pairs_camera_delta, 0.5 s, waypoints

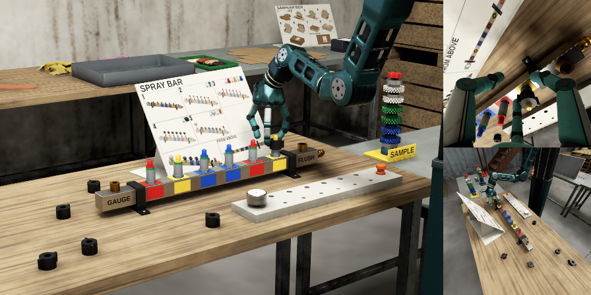R 133 -34 2019, -1 96 26, 80 16 -57, 60, tips 0 -35 152, 30 18 152, -39 22 154. Base. Camera 647, 0 -96 -28

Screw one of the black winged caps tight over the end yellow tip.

position x=-6 y=-37 z=-17 rotation rx=+1.1 ry=-3.9 rz=-1.2 grip=-25 thumb thumb_x=+0 thumb_y=+8 thumb_z=-2 index index_x=-10 index_y=-6 index_z=-3 middle middle_x=+19 middle_y=-11 middle_z=-4 | base forward=+0 left=+0 turn_left=-0.1
